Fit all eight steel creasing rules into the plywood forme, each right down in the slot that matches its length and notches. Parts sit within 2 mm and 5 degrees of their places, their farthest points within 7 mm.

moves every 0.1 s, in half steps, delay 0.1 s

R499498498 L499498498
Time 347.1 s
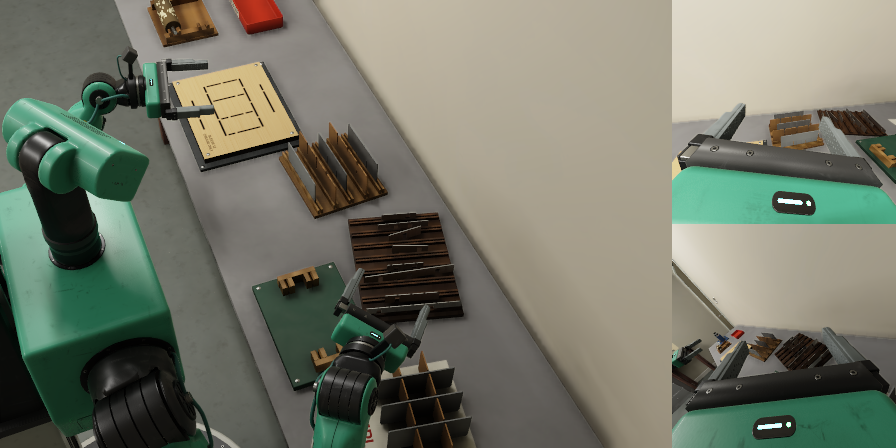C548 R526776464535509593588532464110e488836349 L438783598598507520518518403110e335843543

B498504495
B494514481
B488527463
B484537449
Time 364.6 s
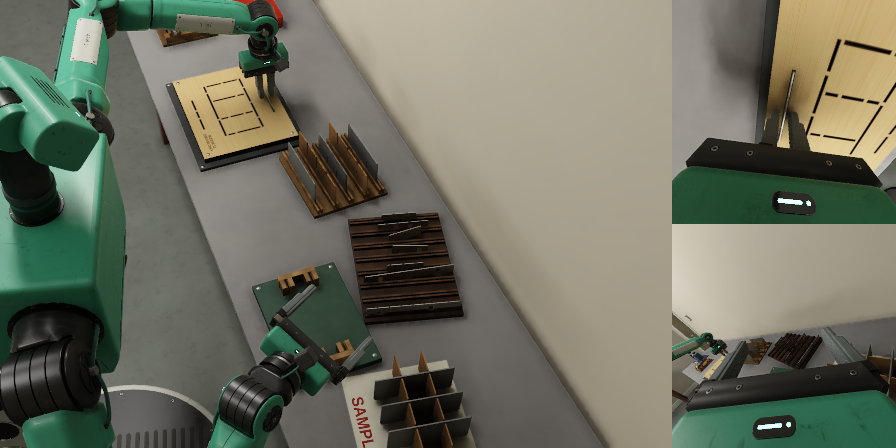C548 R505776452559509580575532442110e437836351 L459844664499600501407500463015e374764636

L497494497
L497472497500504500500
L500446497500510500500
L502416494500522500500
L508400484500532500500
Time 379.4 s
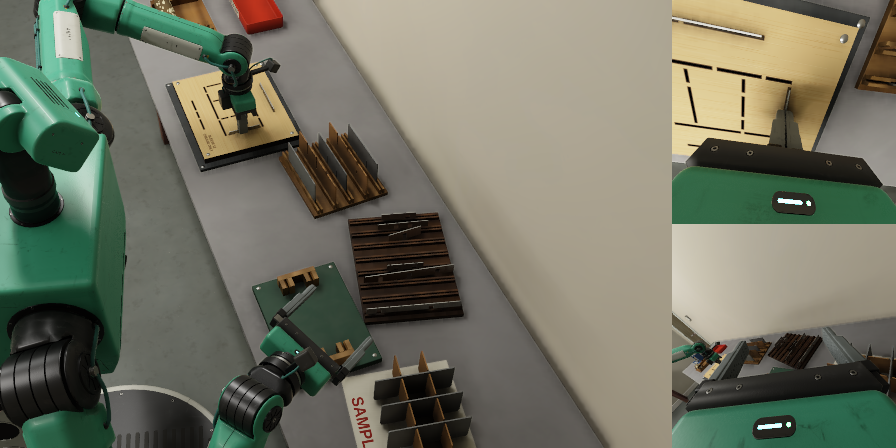C548 R505776452559509580575532442110e437836352 L448844632501600500537499407001e360755633

hold
hold
L497494497
L498472499
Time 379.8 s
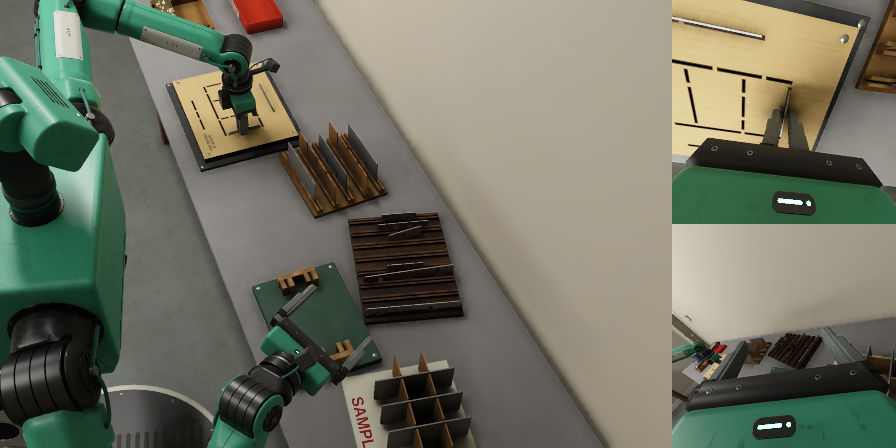C548 R505776452559509580575532442110e437836352 L448844632501600500537499407013e360755633

L500444497501500498500
L504416493504502495500
L514398483504504493500e477500494
L536420452502504491500
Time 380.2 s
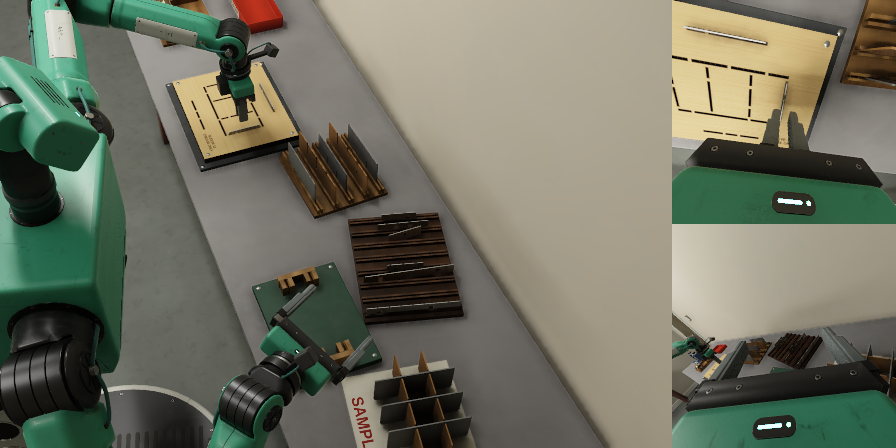C548 R505776452559509580575532442110e437836352 L448830631503600501536500407013e356753631

L562456424502504491500
L577482408505504491500
L578494404505504491497
L578498401502504491500
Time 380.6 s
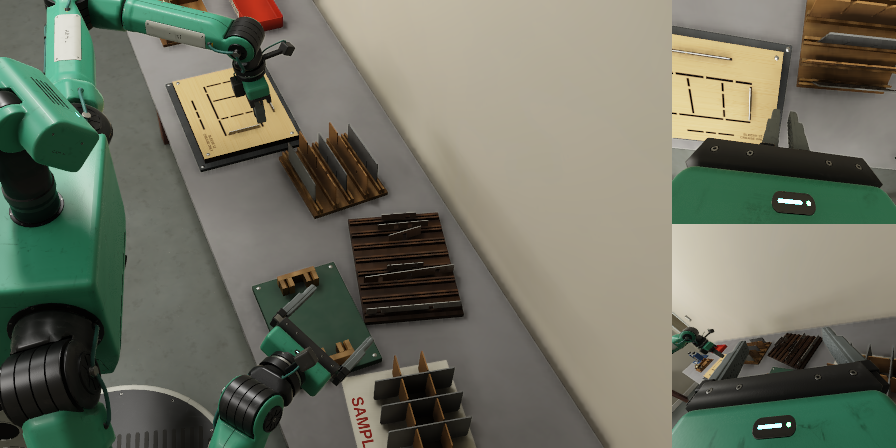C548 R505776452559510580575532442110e437836352 L462821614510599504533500406013e364758634

L577500403502504491500
L578500404503504490500
L578498404503504490500e613542497
L578496401503504490500
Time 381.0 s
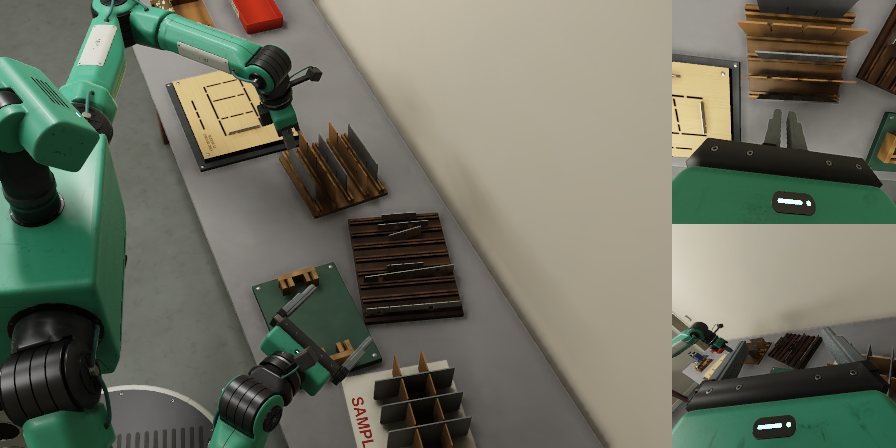C548 R505776452559509580575532442110e437836352 L480821594517598506530500405009e386769636

L576496404503506490500
L576500404502506491500
L577498405502504491500
L577498405503504490500
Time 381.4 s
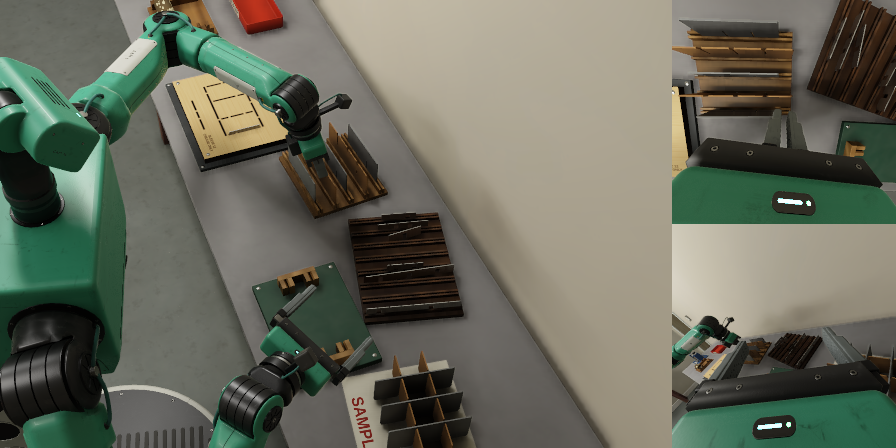C548 R505776452559509580575532442110e437836352 L497821572524597507526501404009e412777632

L577498403502504488500
L577498403502504488500
L576498407502504491500e600512434
L577496405502504491500
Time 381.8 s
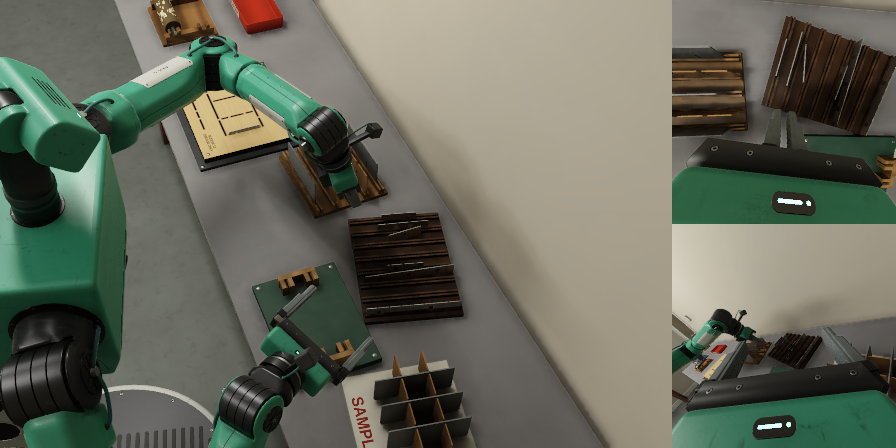C548 R505776452559509580575532442110e437836352 L515821551531595508524500403009e437784620

L576496407502504488500
L574502406502504488500
L571508413503504490500
L547534443502504491500
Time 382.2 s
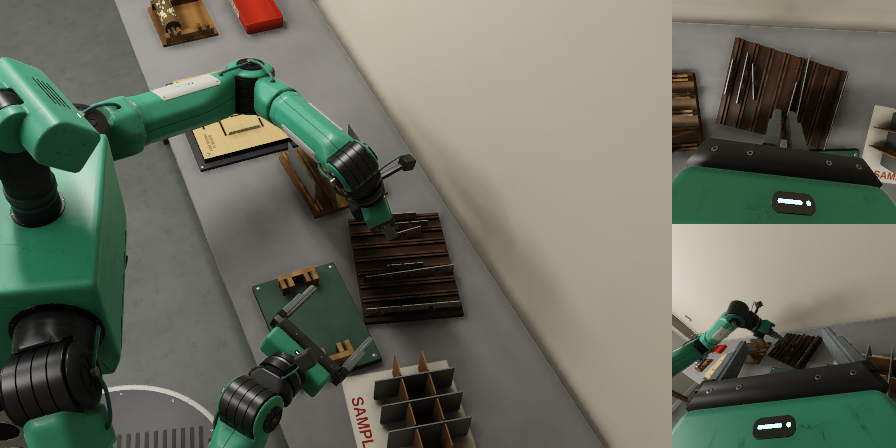C548 R505776452559509580575532442110e437836352 L532821530538592509521501402009e457786603

L520556475501504493500
L504552498499502494500
L497534503
L497514503
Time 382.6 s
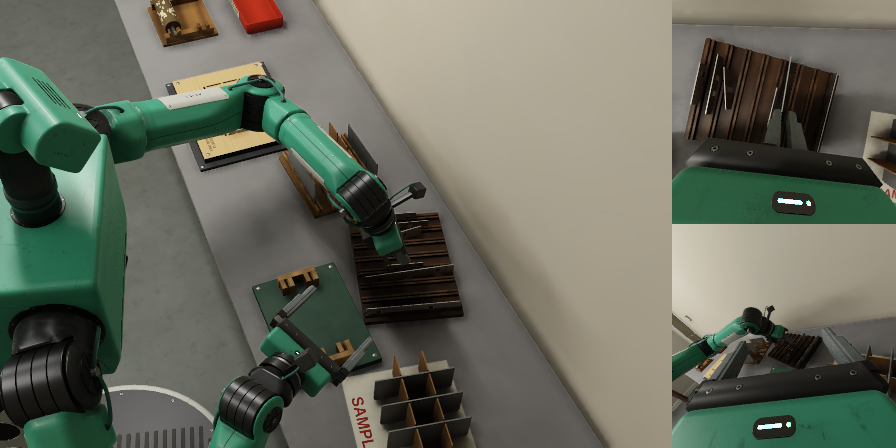C548 R505776452559509580575532442110e437836351 L537831524542590509519501402009e461791596

hold
L497500500
L497500500
hold
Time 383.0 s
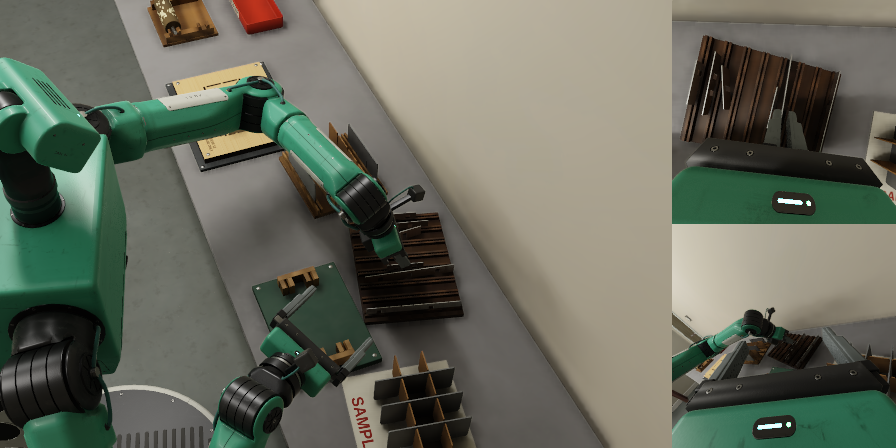C548 R505776452559509580575532442110e437836351 L537833524542590508519500402009e461792596

hold
hold
L497498503
hold
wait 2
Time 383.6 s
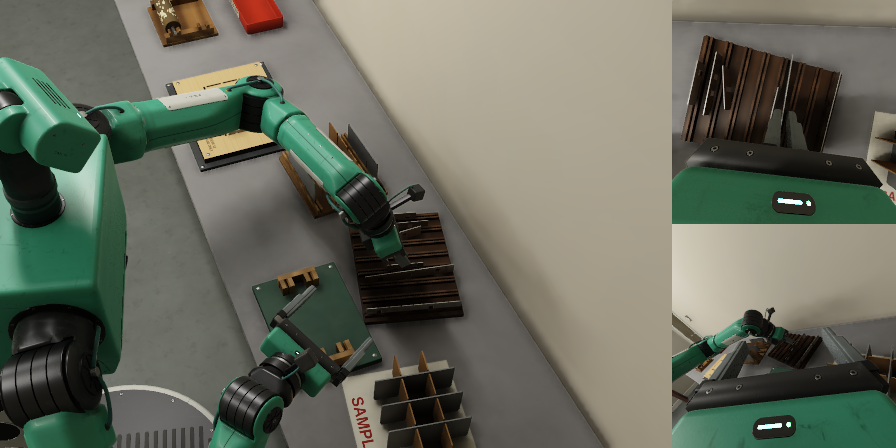C548 R505776452559509580575532442110e437836351 L537833525542590508519500402009e460792597

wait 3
L498516499
L498534499
L499534502
L499524502
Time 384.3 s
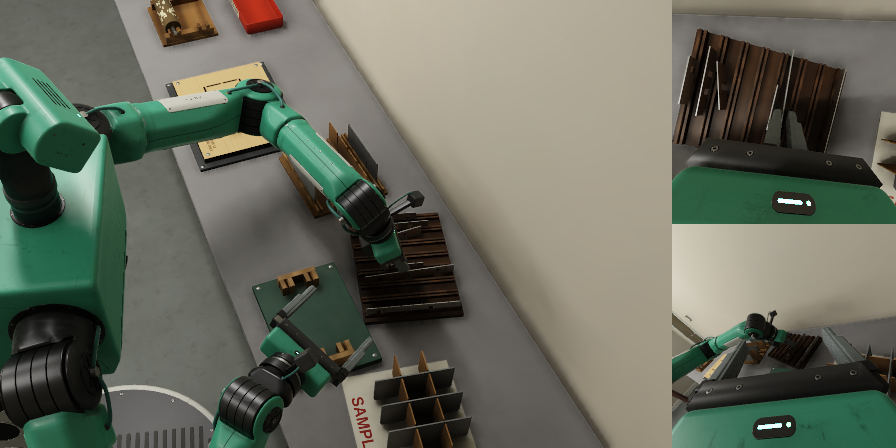C548 R505776452559509580575532442110e437836351 L537838525542590508519500402009e460794596

L497518500
L498514499
L500508500
hold
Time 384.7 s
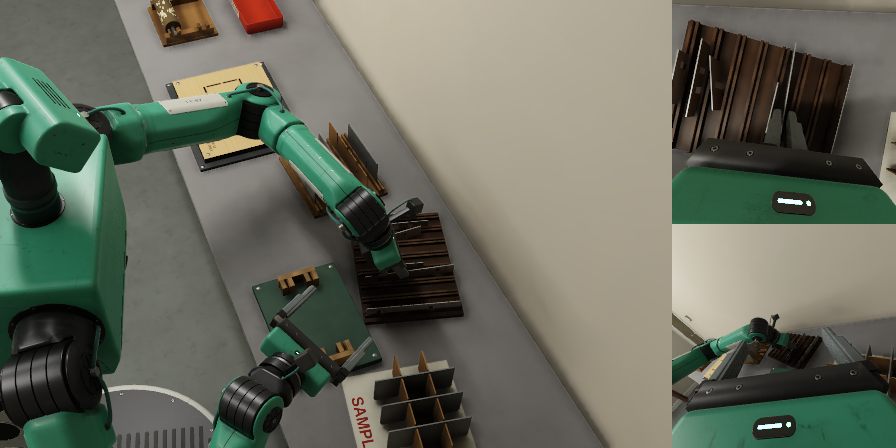C548 R505776452559509580575532442110e437836351 L537842525542590508519500402009e459796596

hold
L497498500500500500491
hold
hold
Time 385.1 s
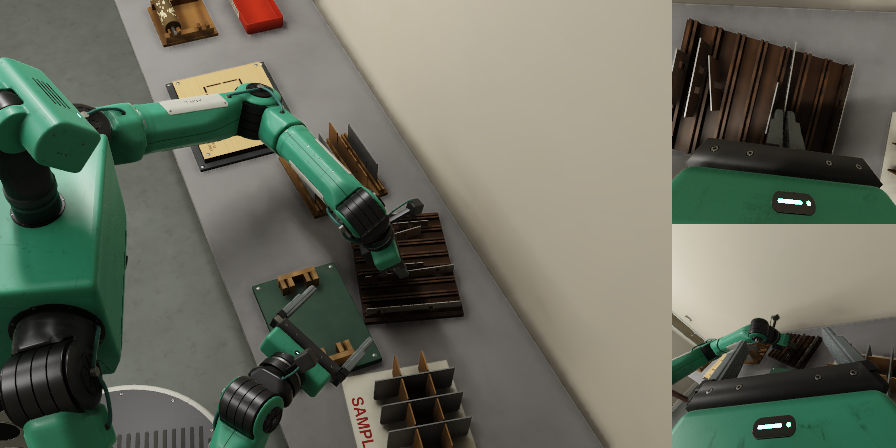C548 R505776452559509580575532442110e437836351 L537842525542590508519500402002e459796596

hold
hold
hold
L499474502
L499448502
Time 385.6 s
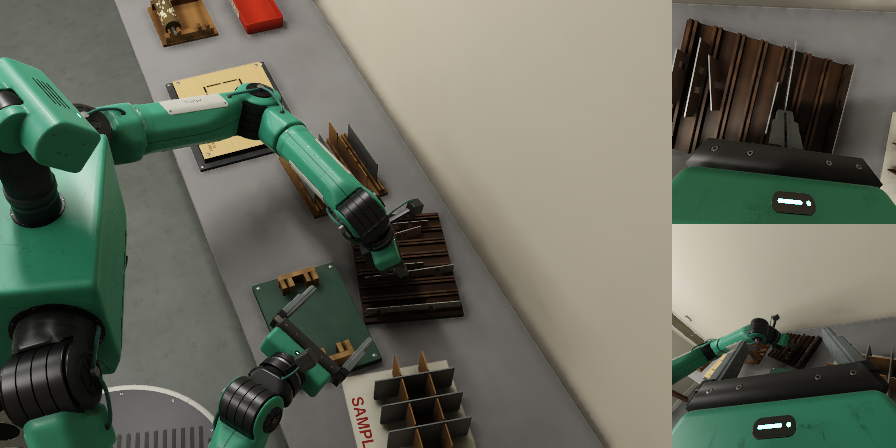C548 R505776452559509580575532442110e437836351 L537842525542591508519501402001e459796596

L497422500500490500500e518464494
L493406505500480500500e522454492
L485400521500472500500
L473408543500468500500
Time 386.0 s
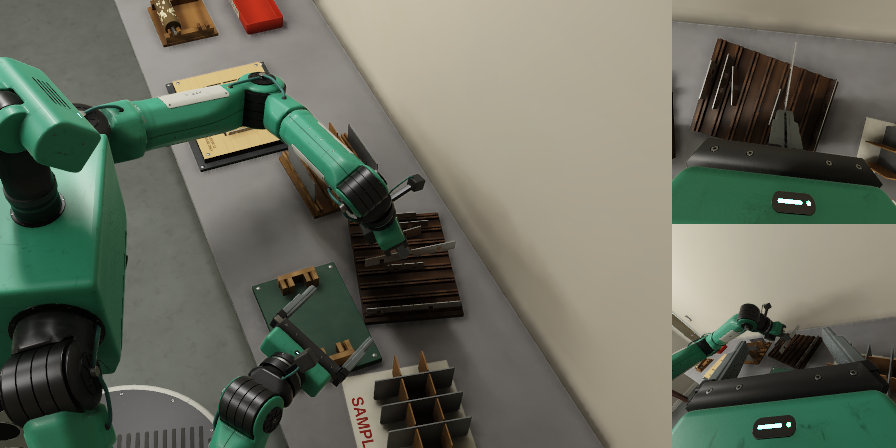C548 R505776452559509580575532442110e437836351 L536824526541590512528500404001e462789596

L455440571500468500500
L440474593500468500500
L435494602499468502500
L434500603499468502500
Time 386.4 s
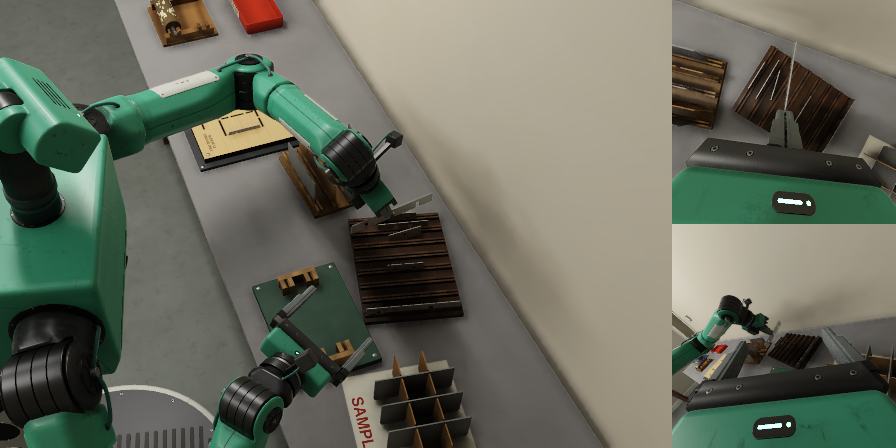C548 R505776452559509580575532442110e437836351 L526813542537590522551500414001e456783604

L432500602502468501500
L432500602502468501500
L432500602502468501500
L432500602500468500500e416482553
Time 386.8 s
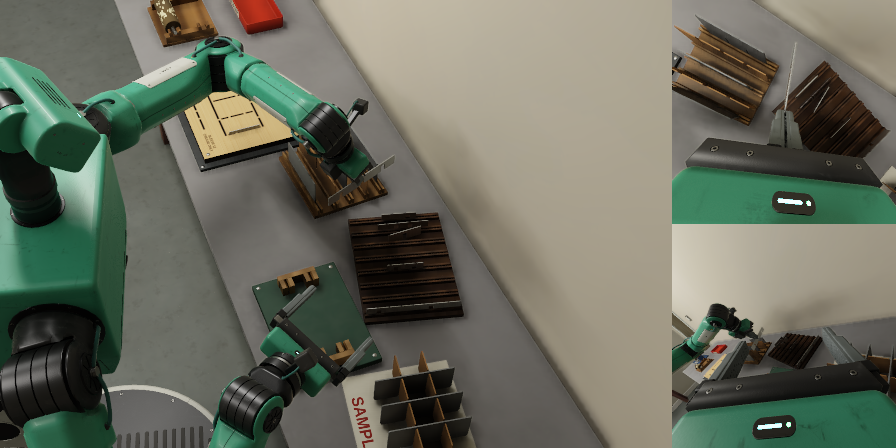C548 R505776452559509580575532442110e437836351 L512813565530591530570500429001e440783618

L434498601500468500500
L432496602500468500500
L432498599500468500500
L433498598502468501500
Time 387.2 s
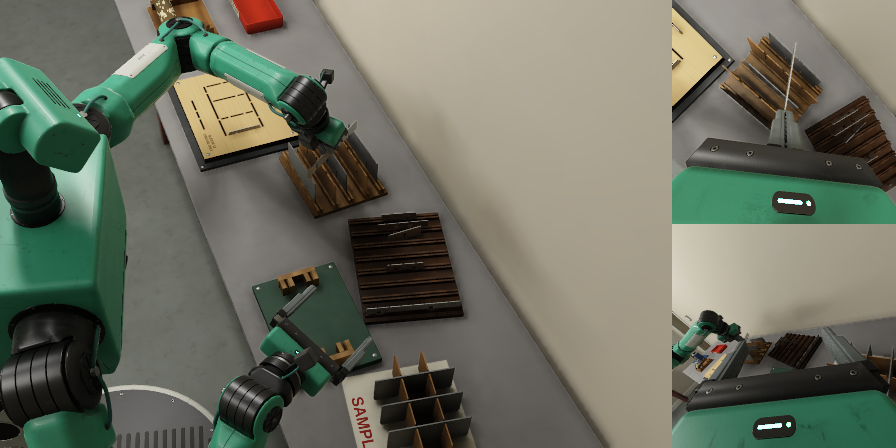C548 R505776452559509580575532442110e437836351 L497813588522591536585500448001e420779629

L433498598500468503500
L432498599500468500500
L432498597500468500500
L432496597500468500500
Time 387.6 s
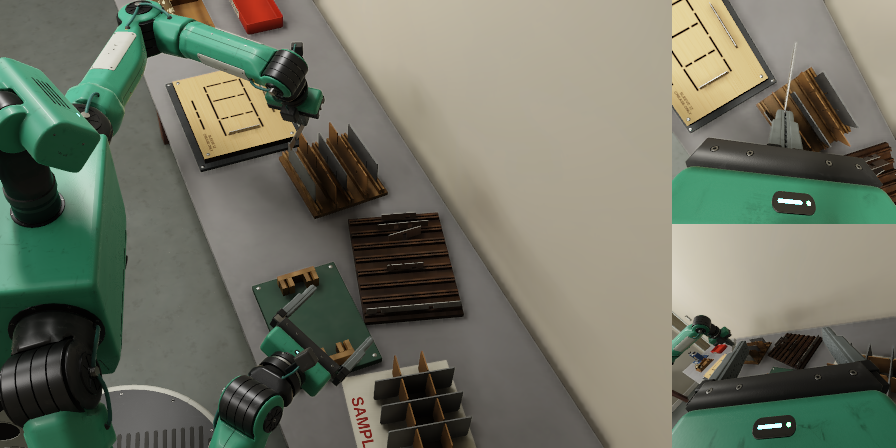C548 R505776452559509580575532442110e437836351 L483814609512591540596500470001e399773635

L433496598500468500500
L434498596500468500500
L433496598502468501500
L432498597502468501500
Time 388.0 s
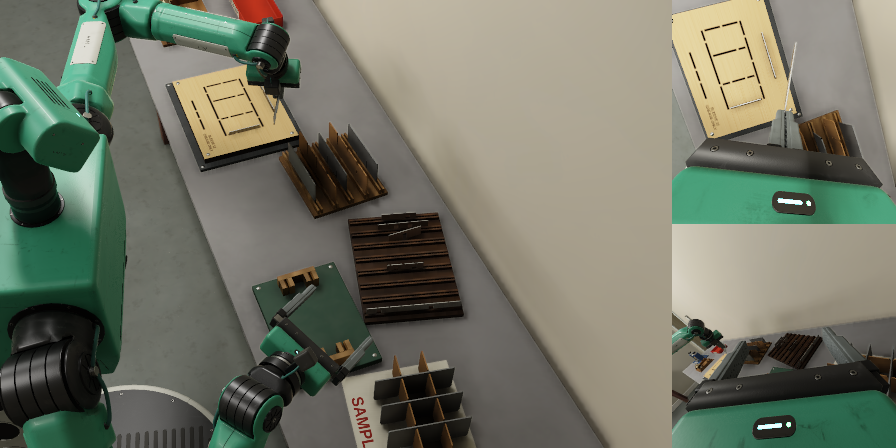C548 R505776452559509580575532442110e437836352 L468814632502591541600500495001e380766636

L434502593500468500500
L437512590500468500500
L451544566500470500500
L470574537501472498500
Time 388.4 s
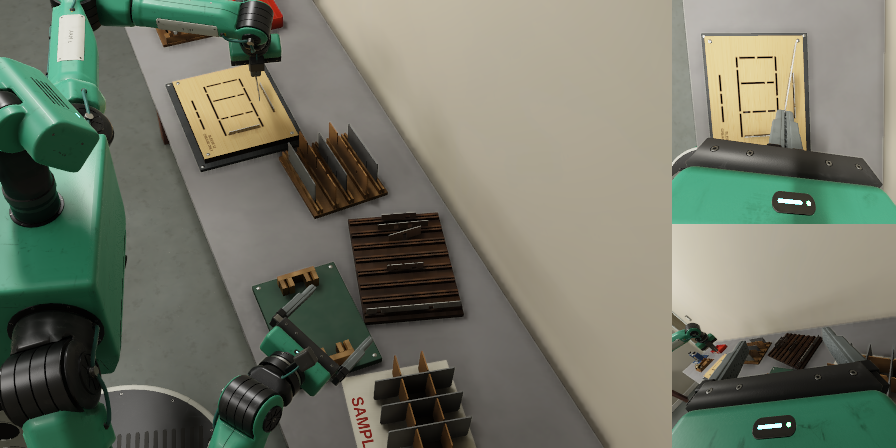C548 R505776452559509580575532442110e437836352 L454816652492591540598501519001e367759634

L485580516503474500500
L493566502502480501500
L498546496500488500500
L498526496
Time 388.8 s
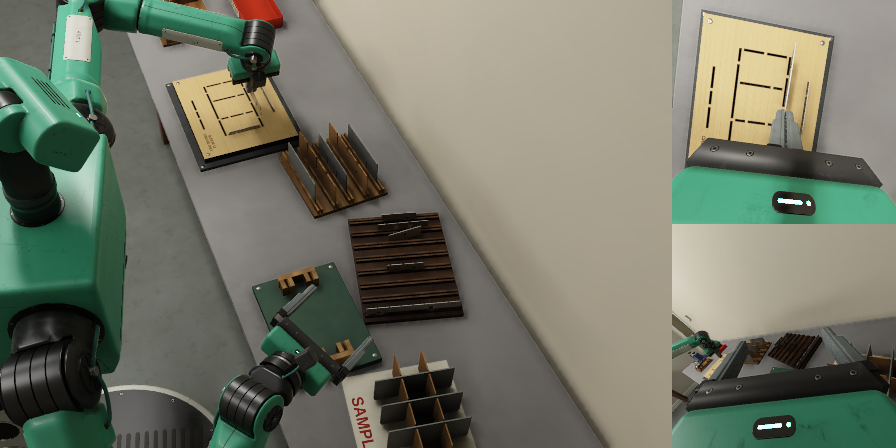C548 R505776452559510580575532442110e437836352 L451833656484591538593501536001e369760635

L498510496
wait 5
L500496497
hold
L500496497
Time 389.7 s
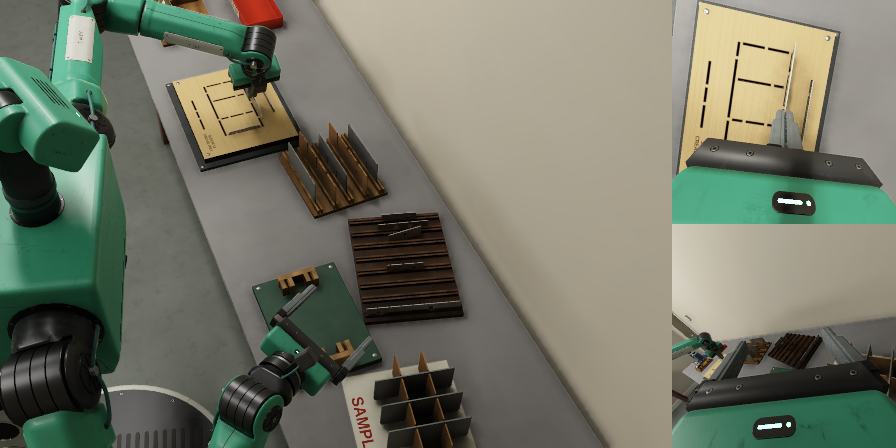C548 R505776452559509580575532442110e437836352 L452836655485591538593500537001e370761635

hold
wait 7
L497504497
L497512497
L498512499
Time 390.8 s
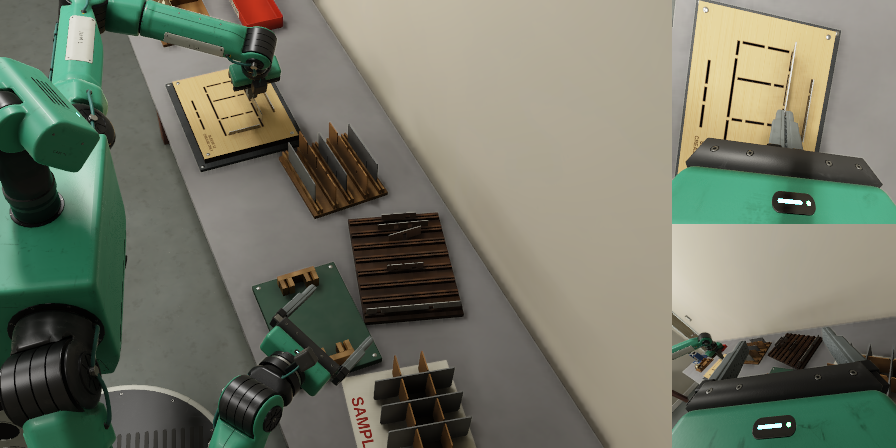C548 R505776452559509580575532442110e437836352 L451837655485591538593501537001e370761635

L500506500
L500504497
L498502496
hold
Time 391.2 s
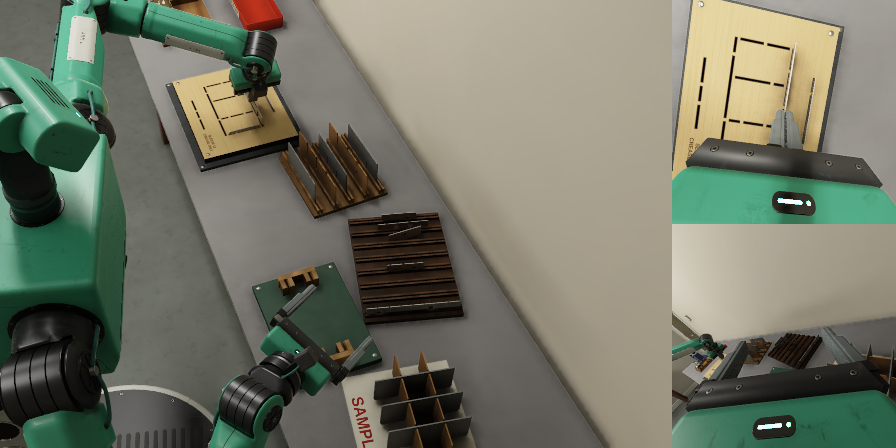C548 R505776452559509580575532442110e437836352 L452839655485591538593501537001e371761635

L497498497
L498498499
L503498500
L500498500
L497500497
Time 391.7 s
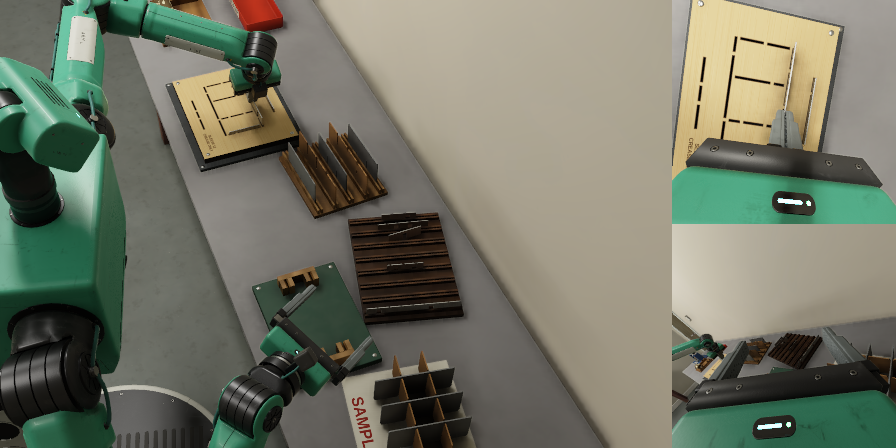C548 R505776452559509580575532442110e437836352 L452839655484591538593500537001e371761635

L497506497
L497510497503500500500
L498508499
hold
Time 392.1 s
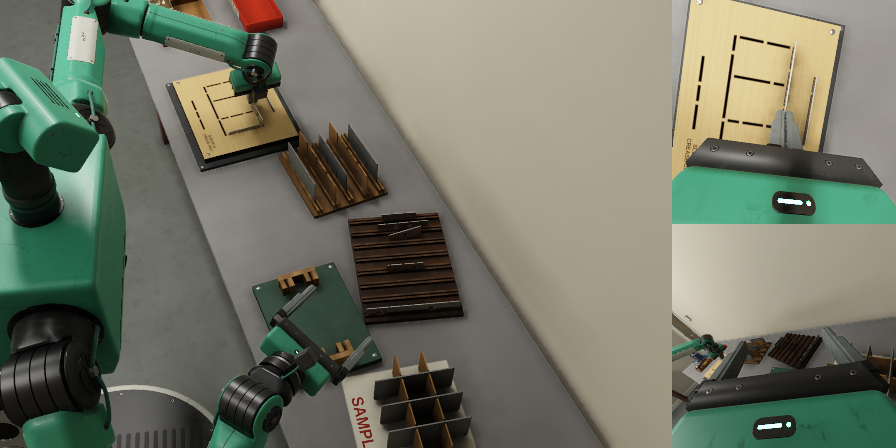C548 R505776452559509580575532442110e437836352 L452840655485591540593500537001e371762635

hold
L498512499
L498520499
L498526499
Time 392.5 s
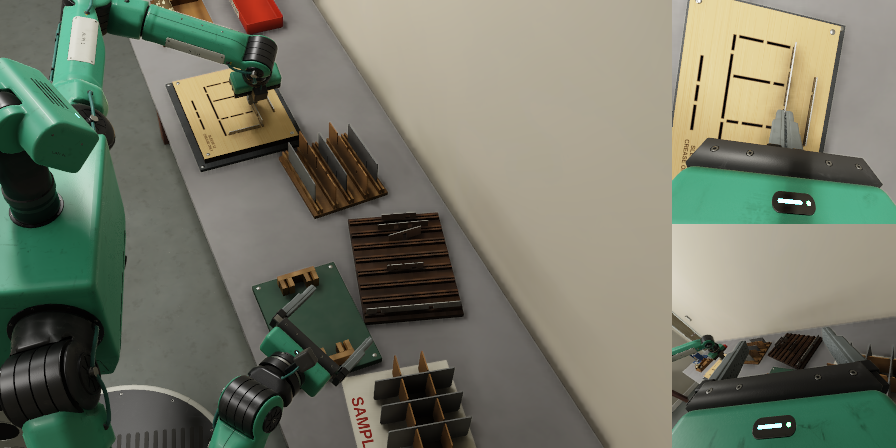C548 R505776452559509580575532442110e437836352 L452841655485590540593500537001e371762635

L497530500499500502500
L496532502
L497532503
L497534503
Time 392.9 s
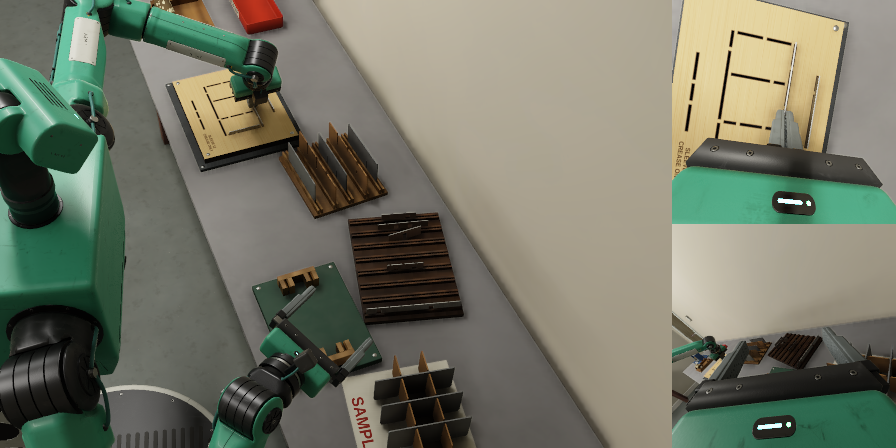C548 R505776451559509580575532442110e437836352 L452843655484590540593500537001e372762635

L497532503
L497516500
L498502499
L498498496
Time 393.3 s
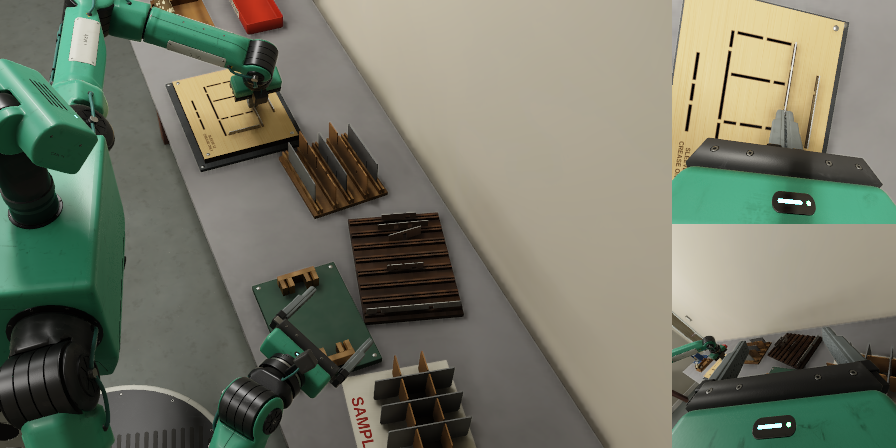C548 R505776452559509580575532442110e437836352 L452843655483590540593501537001e372763635

hold
hold
hold
L500498497498500499512
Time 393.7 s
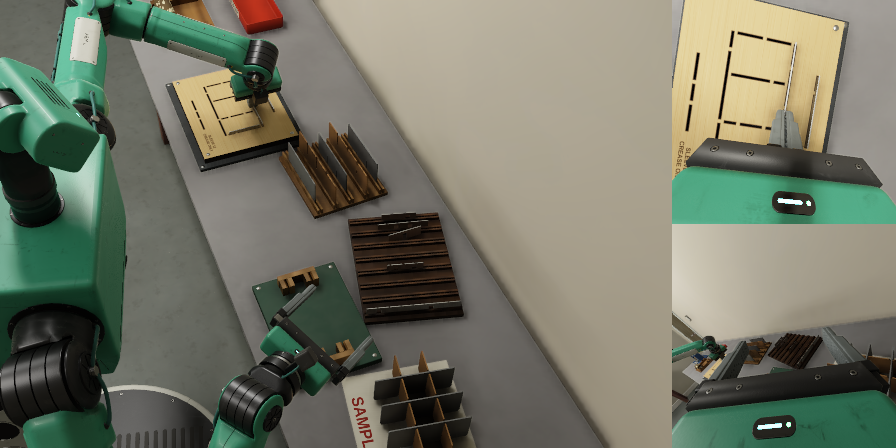C548 R505776452559509580575532442110e437836352 L452843655484590540593500537001e372762635

hold
hold
L498498499
L498494499
L498474499500504500500
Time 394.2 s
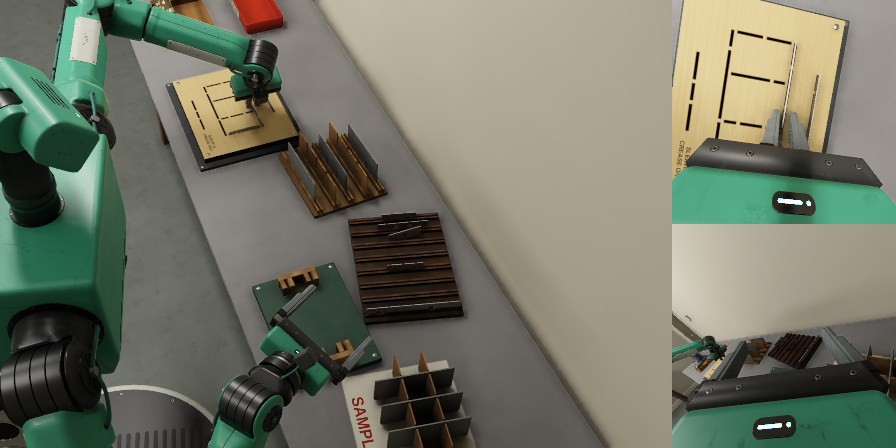C548 R505776452559509580575532442110e437836352 L452843655484591539593500537013e372762635

L500448497500508500500
L502416494500518500500
L510400488500528500500e474488497
L534420458500534500500
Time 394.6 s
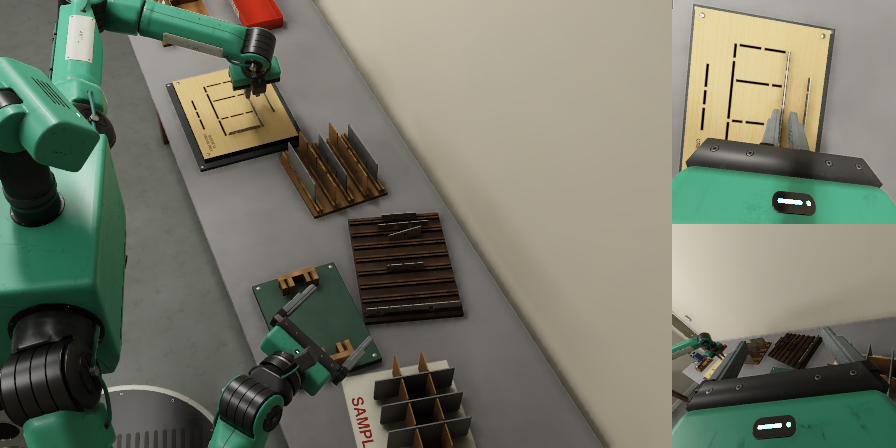C548 R505776452559509580575532442110e437836352 L452832655487591540595500530013e369759635

L561452431500534500500
L575480414502534501500
L579494409502534501500
L577498408500534500500
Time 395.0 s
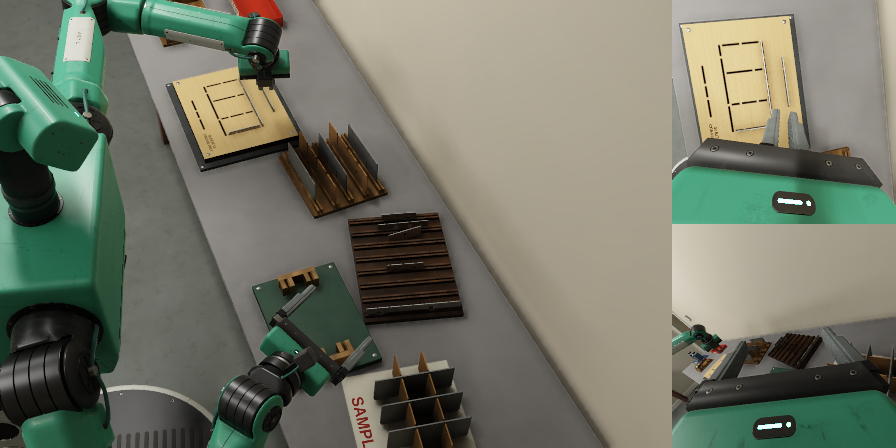C548 R505776452559509580575532442110e437836352 L464820642498590543600501504013e374763636

L579498407500534497500
L577498408500534500500
L580498405500536500500
L580500405500536500500e590530488
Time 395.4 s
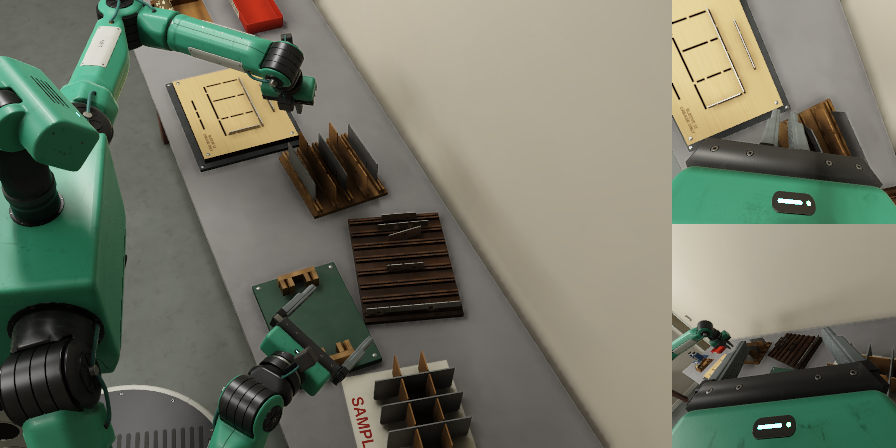C548 R505776452559509580575532442110e437836352 L484820619510590542597501475013e396773635

L577500405500534500500e592528482
L577496405500534500500
L576498407498534499500
L579498407498534499500
